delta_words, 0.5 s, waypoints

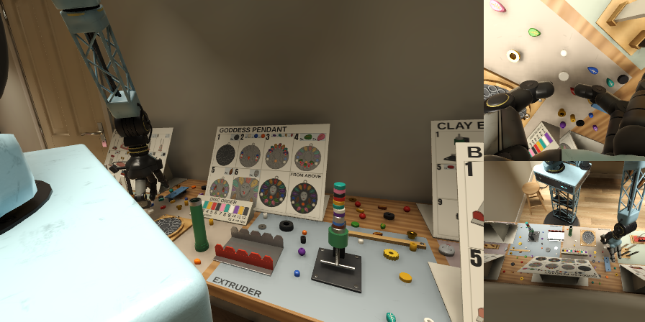R -350 322 733, 0 100 3, -9 -3 100, 31, tips 0 -28 158, 30 125 157, 0 26 160, -30 122 159. Camera 1141, -2 26 97, 100 8 0

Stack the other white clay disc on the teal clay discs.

R left 4 down 3 away 3 tipaway 1 open 1t500499500i500500501m500500500r500503497
